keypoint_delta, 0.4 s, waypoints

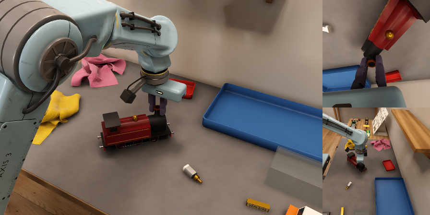R -8 461 589, 0 100 0, -89 0 46, 19. Base. Camera 563, 1 62 79, 100 -2 0

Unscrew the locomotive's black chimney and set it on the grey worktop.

R500500492485500527515500475 B500500500
